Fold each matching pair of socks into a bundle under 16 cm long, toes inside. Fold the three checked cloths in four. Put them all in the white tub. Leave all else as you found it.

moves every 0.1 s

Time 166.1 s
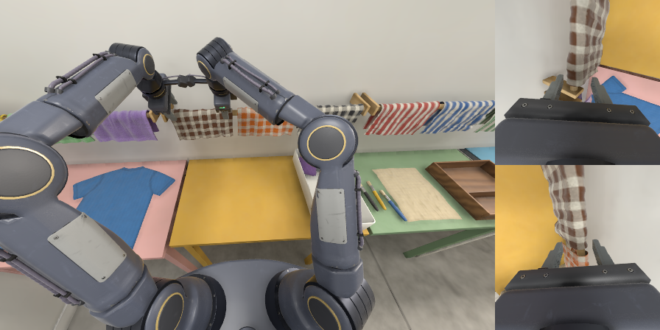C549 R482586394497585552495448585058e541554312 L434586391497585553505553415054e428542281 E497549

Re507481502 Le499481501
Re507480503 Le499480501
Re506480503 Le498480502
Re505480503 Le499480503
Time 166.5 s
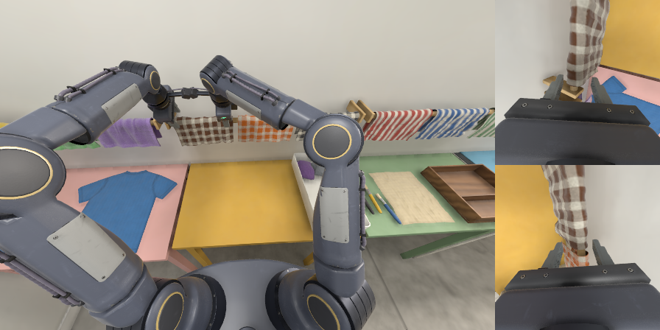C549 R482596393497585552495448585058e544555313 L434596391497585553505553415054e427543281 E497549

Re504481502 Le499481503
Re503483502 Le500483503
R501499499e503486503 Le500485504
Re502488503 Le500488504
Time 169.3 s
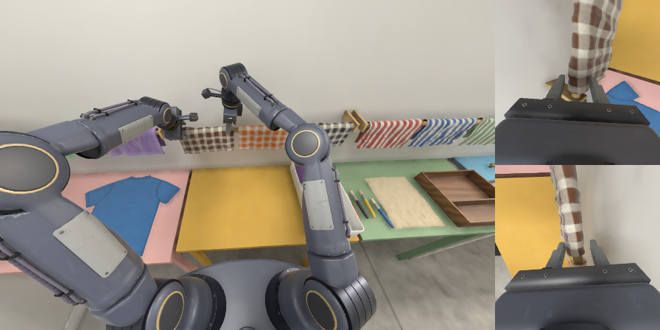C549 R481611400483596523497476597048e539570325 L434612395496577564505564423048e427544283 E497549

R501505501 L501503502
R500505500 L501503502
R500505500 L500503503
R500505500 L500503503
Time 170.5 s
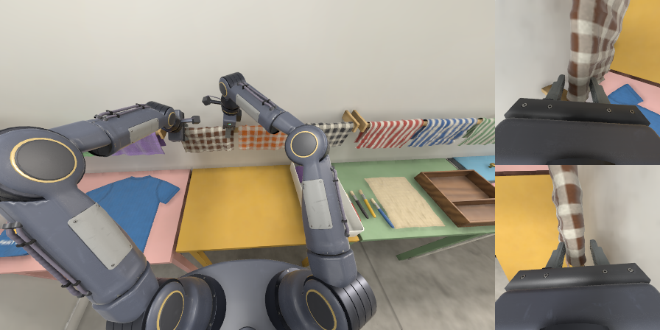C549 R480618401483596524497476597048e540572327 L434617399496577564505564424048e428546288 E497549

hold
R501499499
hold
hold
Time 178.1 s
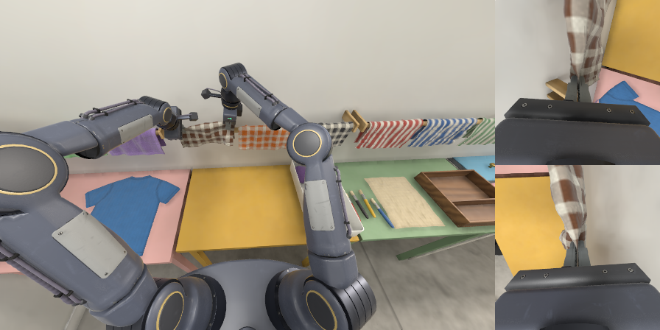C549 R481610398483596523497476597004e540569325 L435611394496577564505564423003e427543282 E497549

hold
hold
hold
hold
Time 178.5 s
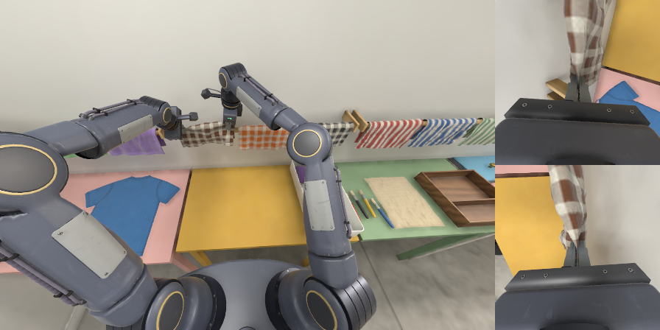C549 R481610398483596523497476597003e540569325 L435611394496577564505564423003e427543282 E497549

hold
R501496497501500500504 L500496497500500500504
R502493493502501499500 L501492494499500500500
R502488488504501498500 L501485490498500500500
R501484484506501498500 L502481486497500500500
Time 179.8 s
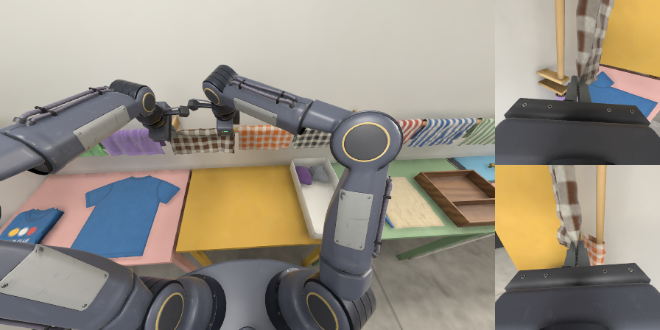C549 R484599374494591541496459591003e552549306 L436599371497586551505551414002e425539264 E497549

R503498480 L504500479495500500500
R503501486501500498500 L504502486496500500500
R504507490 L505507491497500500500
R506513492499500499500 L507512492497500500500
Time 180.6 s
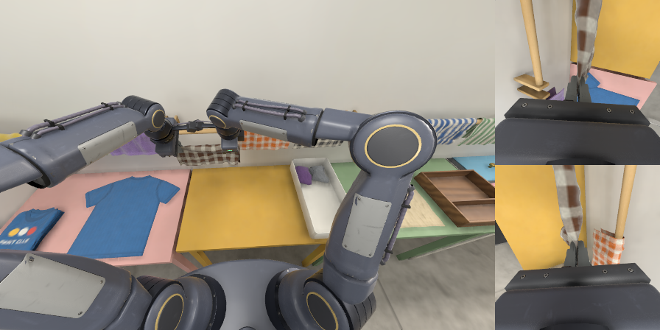C549 R489610365498591541495459591003e557547302 L442610362497590543505544410002e425539263 E497549

R514533496499500500500 L515533496
R515534496498500500500 L515534496498500500500
R516535496498500500500 L515535496498500500500
R516534497 L515534497498500500500
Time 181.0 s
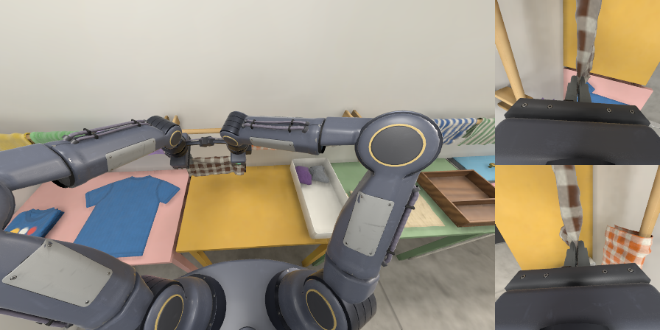C549 R495624364498592539495461592003e560547302 L448624361497591540505540409002e426540269 E497549

R516532498499500500500 L515532497498500499500
R516529498498500500500e507506508 L515529498498500499500
R515526499498500500500e507507509 L515526499498500500500
R515524501498500500500 L516523501497500500500
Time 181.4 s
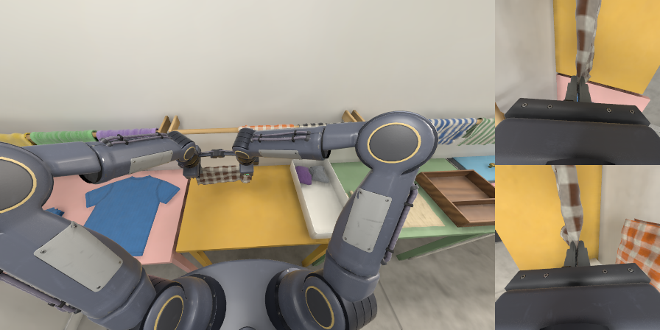C549 R501638363498593537495463593003e563549305 L454638361498593537506538407002e429541277 E497549

R516523502497500500500 L516523502497500500500
R517523504497500500500 L517523505497500500500
R518522506497500500500 L518522507497500500500
R518521508497500500500 L518521508497500500500
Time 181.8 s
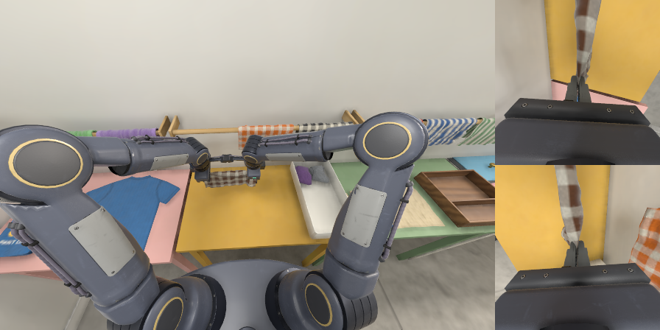C549 R507646365498594534495466594003e565552308 L460646362498594534506534406002e434544288 E497549

R519522509497500500500 L518521508498500500500
R518521510498500500500 L518521509498501499500
R518521510498500499500 L518521510497500499500
R517521511497500499500 L517522511497500500500
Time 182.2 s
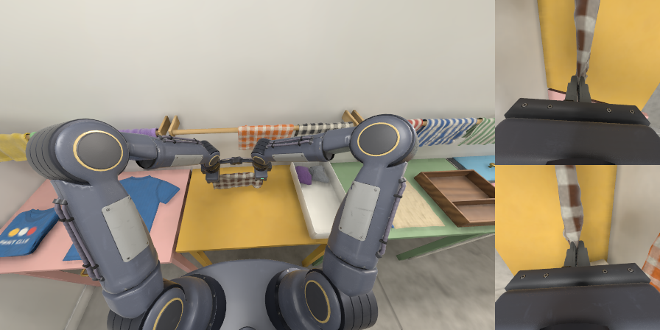C549 R515657370498596529495471595003e568557313 L468657367498596529506529404002e440549299 E497549

R516522512497500500500 L516522512497500500500
R514522511497500500500 L514522511497500500500
R512523511497500500500 L512522511497500500500
R510522510498500500500 L510522510498500500500
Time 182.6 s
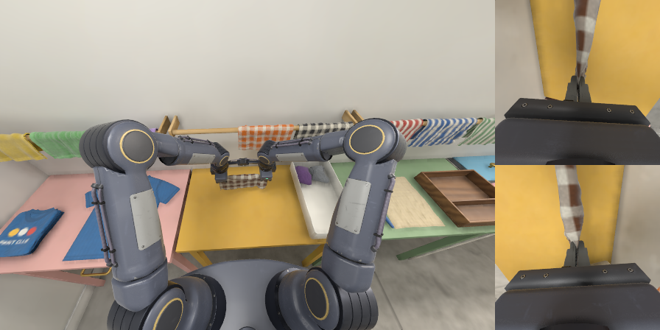C549 R521665374498597525495475597003e569563318 L474665372498597525506525403002e445556308 E497549

R509521510498500500500 L508521510498500499500
R506518509498500500500 L506518509498500499500
R504513506498500500500 L504512506
R502507503 L502508504499500500500
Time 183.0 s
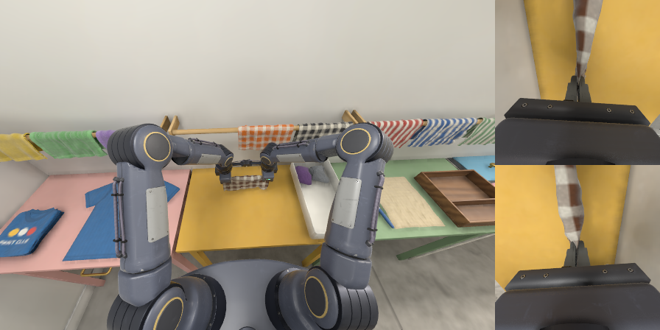C549 R524675379498598521494479598003e570569323 L477675376499598522506522403002e448563315 E497549

R501502501
hold
L500499499
hold
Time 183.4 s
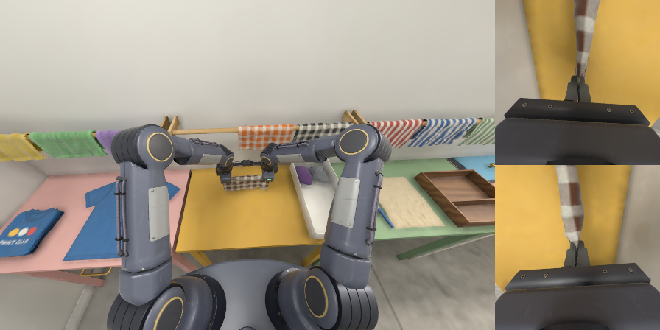C549 R525676380498598521495479598003e570570324 L477675377499598521506521402002e448564316 E497549

hold
hold
R499499499 L499499499
R498499499
hold
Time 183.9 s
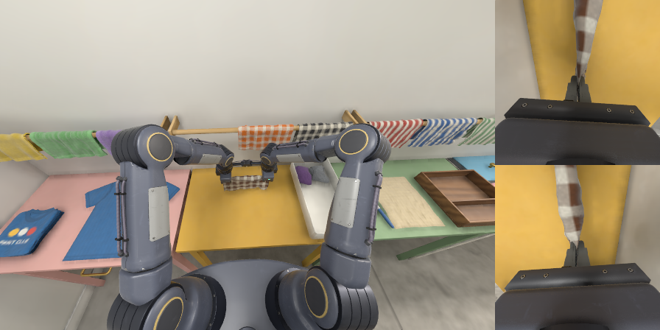C549 R524675380498598521494479598003e570570324 L477675377499598521506521402002e448564316 E497549

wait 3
L499499499
hold
Le507498499
Le515496497
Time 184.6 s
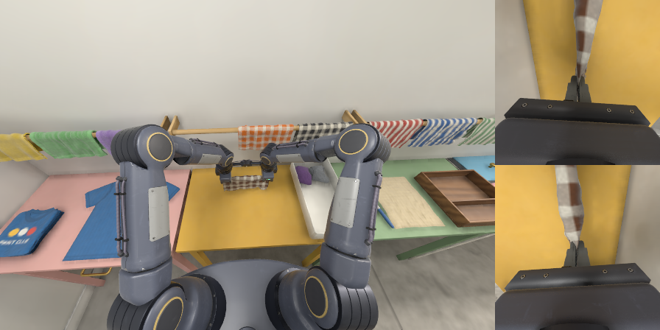C549 R524675380498598521495479598003e570570324 L477675377499598521506521402002e449563316 E497549

Le519496497
Le518497497
R500501499 L500501499
R500503499 L500503498
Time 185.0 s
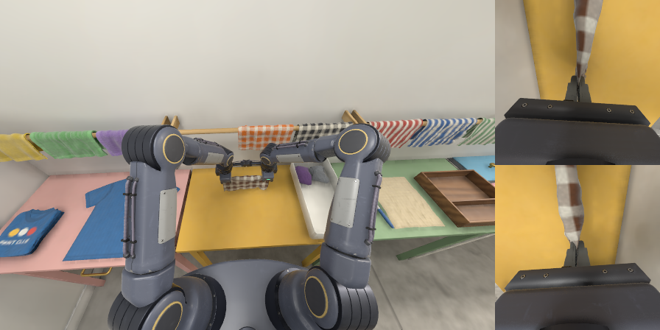C549 R524676380498598521495479598003e569570324 L477676377499598521506521402002e455562314 E497549

R500506498 L500507497501500500500
R500510496501500499500 L500510496
R500512494 L500512495502500500500
R500512494502499500500 L500512494502500500500
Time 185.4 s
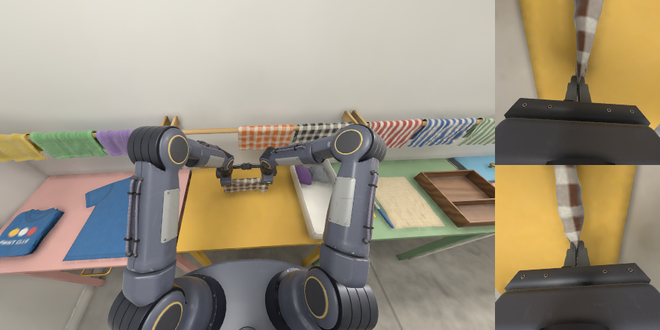C549 R524680379499598522494478597003e568571325 L477680376499597523506523403002e457563315 E497549

R501511493503499500500e499503502 L501512492503500500500
R500510490504500500500 L500510490504500501500
R500508488504500500500 L500507488504500501500
R500505486504500501500 L500505486504500500500
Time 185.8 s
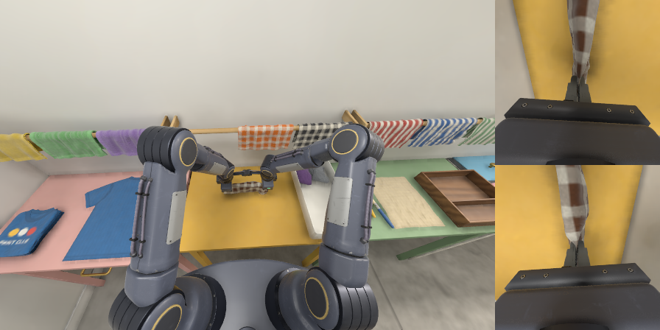C549 R524684375499596527494473596003e566570325 L477684372498596527505528404002e462563314 E497549

R501505484505500500500 L500506485505500500500
R501506484505500500500 L501506484505500500500
R501507485506500500500 L501507484506500501500
R501507487507500500500 L501507486507500501500
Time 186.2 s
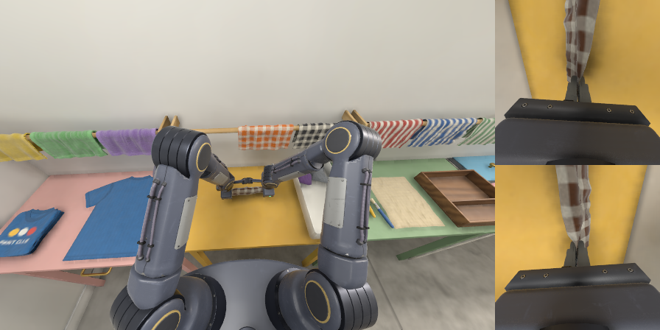C549 R525687369498594534494466594003e561566323 L478687366498594534505535406002e472562311 E497549

R501507486508500500500 L501507487508500500500
R501508487509500500500 L500508488509500500500
R501508488509500501500 L500508488509500501500
R500508489510500501500 L501508488510500501500
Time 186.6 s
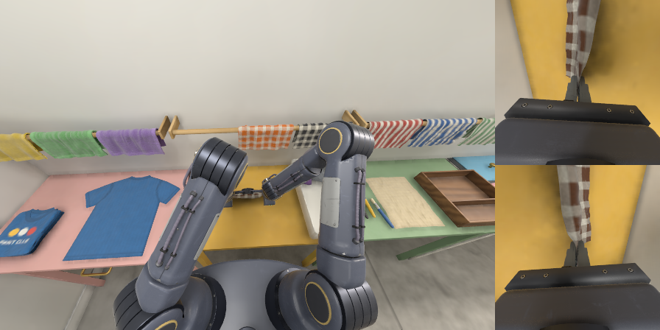C549 R526691364498589545494455589003e559568325 L478691361497589546505546411002e492567305 E497549

R500507489510500501500 L501508489510500501500e543524484
R500508489510500501500 L500508489509500500500e538526485
R499508489509500501500 L499508488508500500500e535528485
R500508489508500500500 L500508488508500500500e532529485
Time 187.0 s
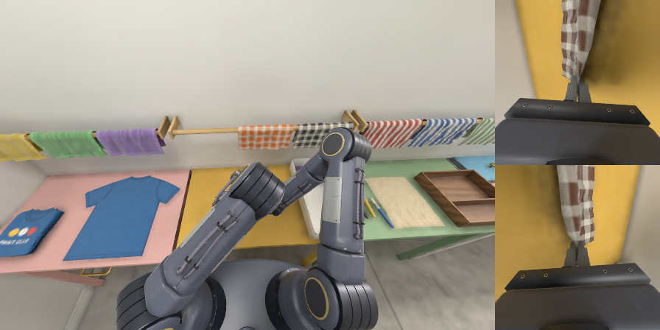C549 R526694360497582557495443582003e564577330 L478694357497582557505557418002e509578298 E497549

R500509488507500500500 L500509488508500501500
R500509488507500500500 L500509488507500501500
R500508489507500500500 L500509489507500500500
R500507490507500500500 L499508490506500500500
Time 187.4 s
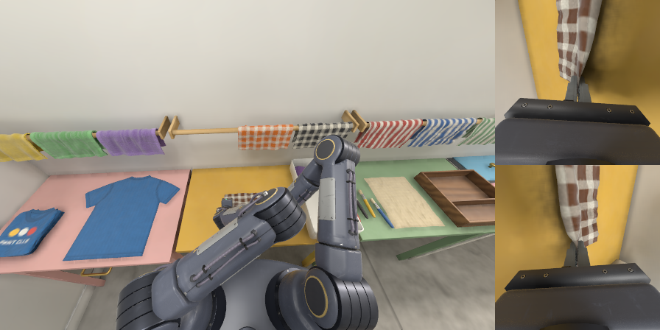C549 R526698355496576565495435576003e564587335 L479698352496575566504566425002e520590291 E497549

R500505492505500501500 L499506492505500500500
R500503495503500501500 L500503495503500500500
R500501497502500500500 L499501497
L499501498501500500500
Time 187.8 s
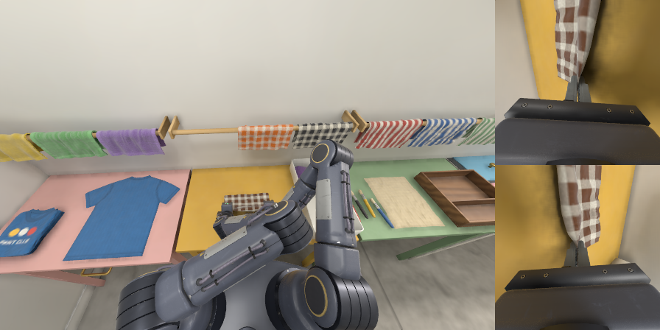C549 R526700353496572569495431572003e564592337 L479700350496572569504569428002e524596288 E497549

R499500499
hold
hold
R499499499500500500512 L500499499500500500512
hold
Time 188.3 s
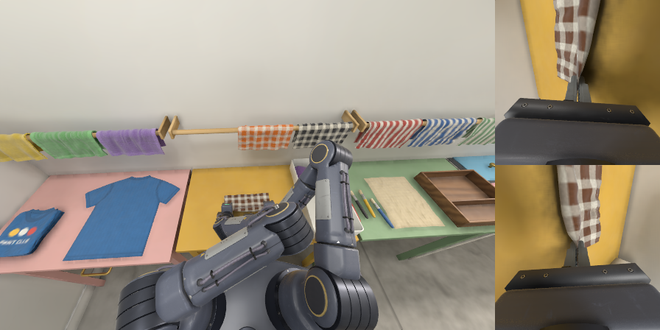C549 R526700353496572569495431572003e564593337 L479700350496572570504570428002e525597287 E497549

hold
hold
hold
hold
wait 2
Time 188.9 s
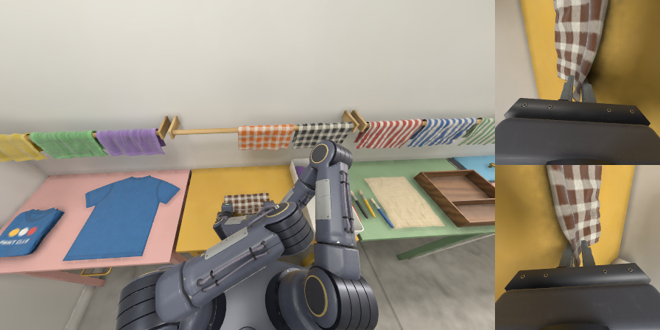C549 R526700353496572569495431572015e564593337 L479700350496572570504570428014e525597287 E497549

R500500494498500500500 L500500494498500500500
R500499488496500500500 L500499488495500500500
R500498482492500499500 L500498482492500499500
R500496480489500499505 L500496480489499499505
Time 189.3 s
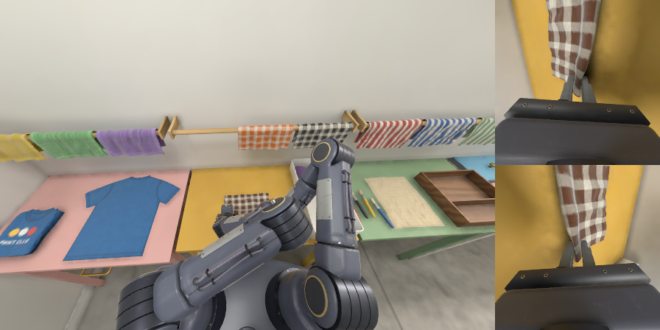C549 R526700348496578563495437578015e564590336 L479700345496577563505563423014e523592288 E497549

R499489486487501499500 L498490486486499499500
R498482493485501499509 L495484493484500499509
R496477497484500498500 L491479497484500499500
R495475498484500499503 L489475498484500498503
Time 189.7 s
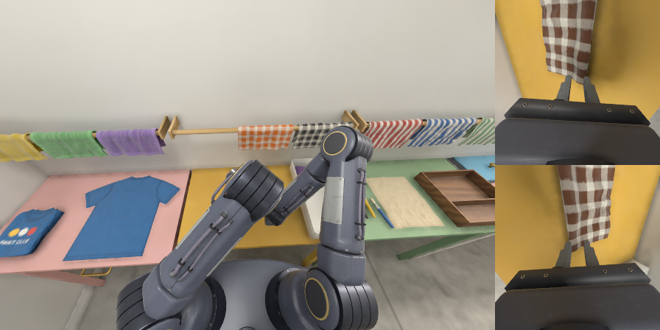C549 R526693345498589545494455589027e564574328 L477693342497590544506544411027e505571296 E497549

R494479499487505501500 L488476498488496498500
R494486500491510502504 L487479497491492498503
R495491501493513502500 L488482496493490498500
R494492502494515502504 L488483497494489498503
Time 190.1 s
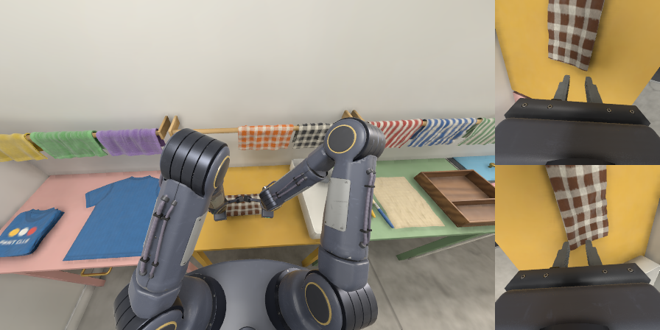C549 R523687346501595533509468594035e560563321 L472684341496595532517532407033e481555299 E497549

R493492502494515502500e491494495 L488485496495489498500
R492493502494515502503e494497497 L487485495495488498503
R491494502495515501500 L486486494495488498500
R491494503495515501504 L486486495494489498503
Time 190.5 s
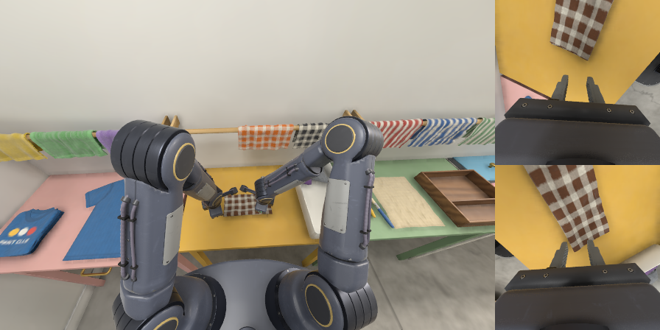C549 R520684347505597524530475592042e557561319 L466678339494597524534524409039e468549297 E497549

R491494503494515502500 L486487495494489498500
R491495503494515502504 L486488495495488498504
R490496503494515502500 L486488494495488498500
R490497503495515502503 L487488494495489498503
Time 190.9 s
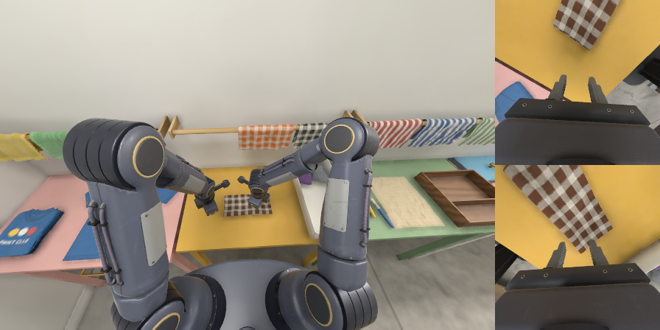C549 R516682349506599514550484585049e558563321 L460673337494599515550516415046e457546294 E497549

R491498504495515502500 L487488494494489498500
R492498504495515502500 L487489495494488498500
R492499504496515502500 L488490495496489498500
R492499503498515502503 L489490495498489499500
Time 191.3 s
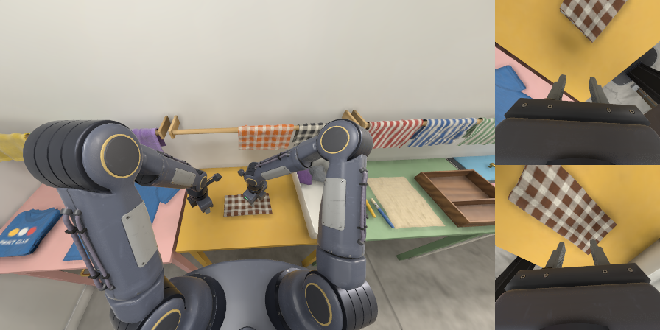C549 R512682351506600506568491572052e557566323 L455669335495600507563508423045e450544291 E497549

R492499503499515502500 L489490495498489499500
R492499504499516502500 L489490495498489499500
R492500505499516502500 L489490495499489498500
R493500504499516501500 L489491495499489499500
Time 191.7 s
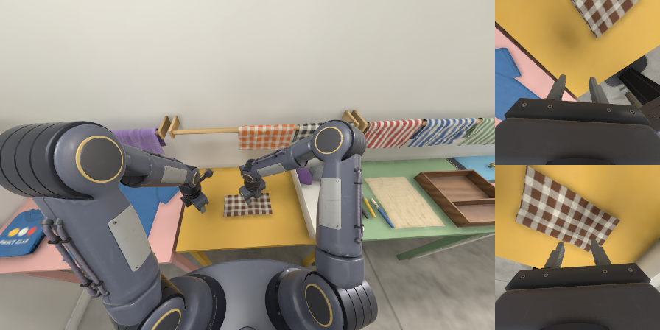C549 R509682353505600504583494555052e555567324 L451665334496600504575505434045e446542287 E497549

R493500504500516501500 L489491495499489499500
R493500504500516502503 L490491496499490499500
R493500505499516502500 L490491495499490498500
R493500505499516502500e498506505 L490492495499489499500
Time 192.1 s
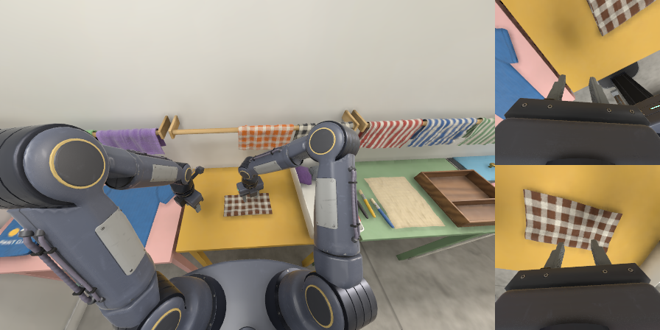C549 R506682355503600501594497534052e552568325 L446661332498600502585503447045e443541283 E497549

R493501505500515502500 L490493494499489499500
R494501504500515502504 L492493495499490499500
R494501504499514501500 L492494495499491499500
R495501503499512501500 L493495496499492499500
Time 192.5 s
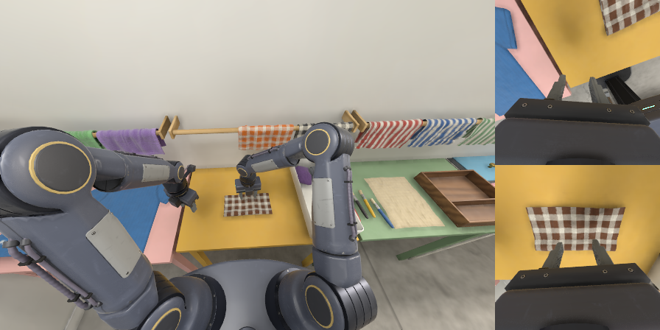C549 R503683357501600500599499513056e550570326 L442659330499600500591501459045e441540280 E497549

R497501502500509501500 L495496496500494499500
R498500501500505501500 L497497497500496499500
R499499500500502500500
hold
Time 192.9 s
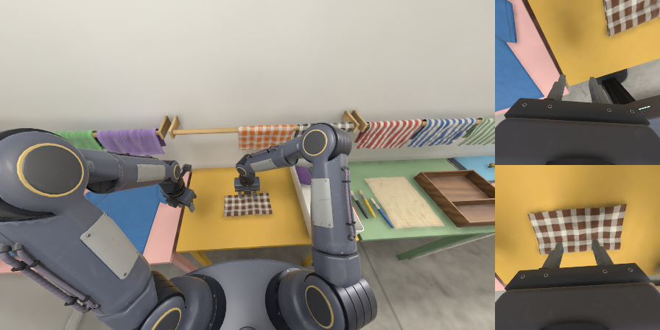C549 R502683358501600500600499506056e549570327 L441658330501600500593499464045e439539279 E497549

hold
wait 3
R502500499 L501499499
hold
hold
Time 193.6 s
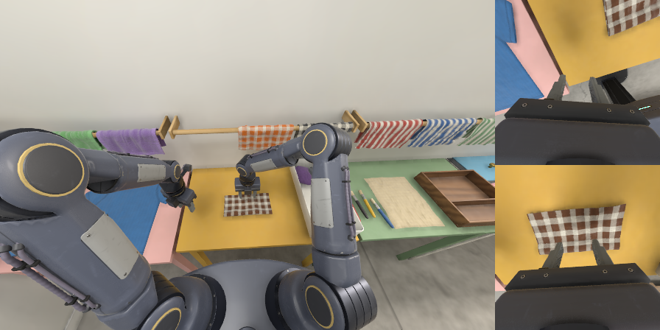C549 R502683358501600500600499506056e549570327 L441658330501600500593499464045e439539279 E497549

hold
R500502499
R500507499
R500513499 L501500499
R500519499500500501500
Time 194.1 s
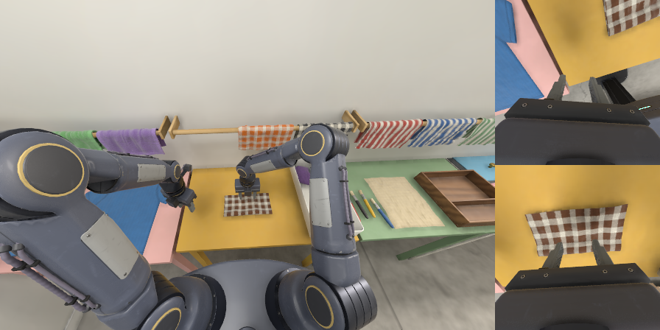C549 R502685358501600500600499506056e548572328 L441658330501600500593499464045e439539279 E497549

R500523499
R501525499
R501524499501500500500
R501521499
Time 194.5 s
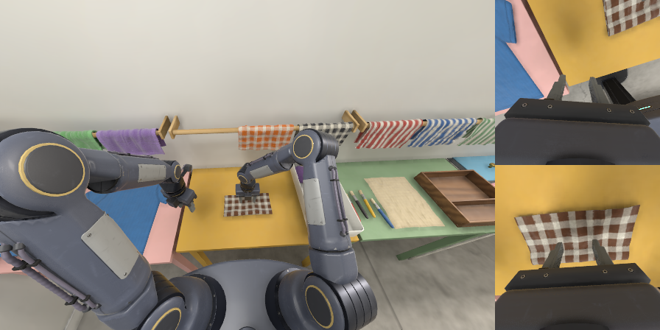C549 R503697358500600500600500506056e545578331 L441658330501600500593499464045e439539279 E497549

R500514499
R500508499
R500503500
hold
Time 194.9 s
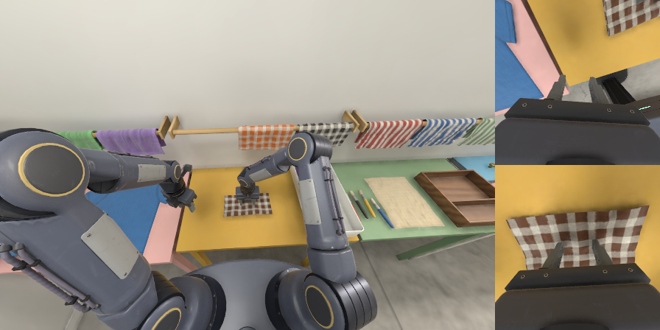C549 R502701358500600500600500506056e544581332 L441658330501600500593499464045e439539279 E497549

hold
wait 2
R500501499
R500502499
R501503499
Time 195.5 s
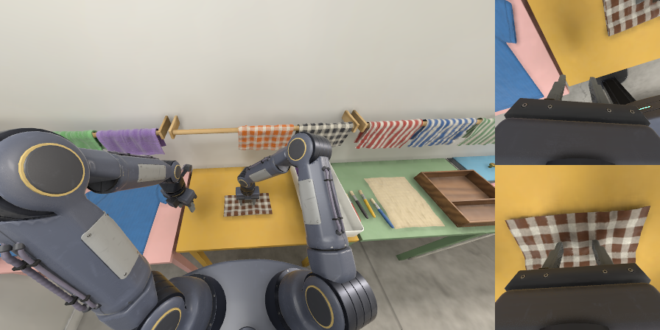C549 R502702358500600500600500506056e544581333 L441658330501600500593499464045e439539279 E497549

R501502499
R501502499
R500502499
R500502499
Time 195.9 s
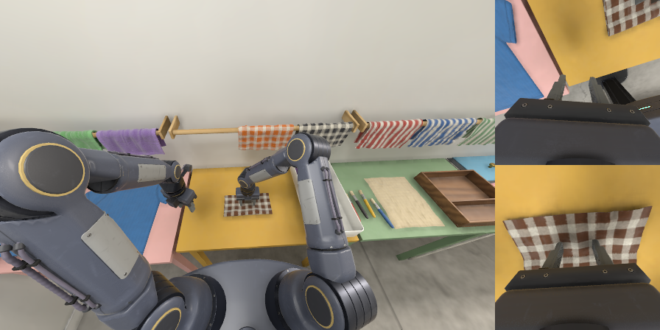C549 R503703358500600500600500506056e543582333 L441658330501600500593499464045e439539279 E497549

R500503499
R501503499
R501502499
R501503499
R501503499500500500490
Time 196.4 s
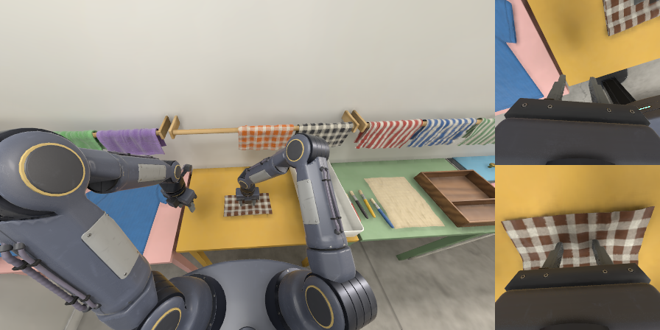C549 R502704358500600500600500506056e543583333 L441658330501600500593499464045e439539279 E497549

R501502499500500500490
R501502499500500500490
hold
R501502499500500501490
R501502499500500501490
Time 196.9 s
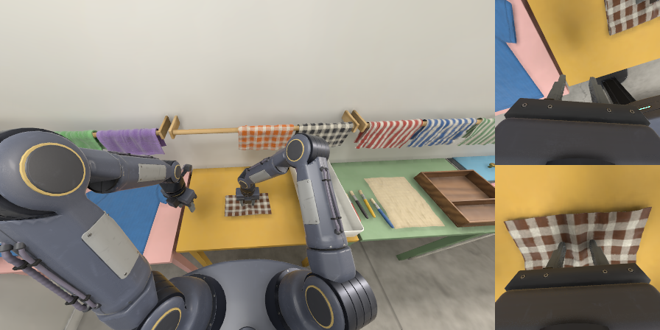C549 R502704358500600500600500506047e543583333 L441658330501600500593499464045e439539279 E497549

R500502499500500500500
L500499499
R500502498500500500490
R500502498500500500490
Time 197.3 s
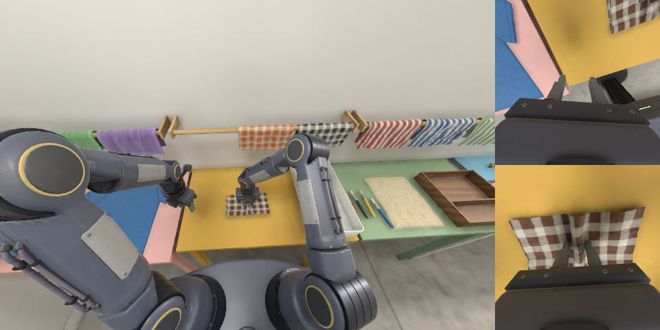C549 R502704358500600500600500506027e543583333 L441658330501600500593499464045e439539279 E497549

R501502498500500500491
hold
hold
hold
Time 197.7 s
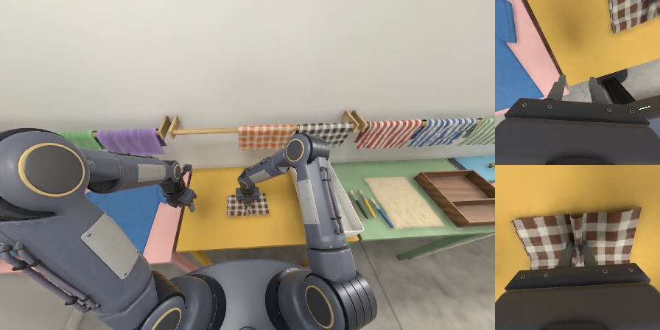C549 R502704358500600501600500506019e543582333 L441658330501600500593499464045e439539279 E497549

R501502498500500500491
R501502498500500500491
R500502499500500500495
R500502499500500500495
R500502498500500501495
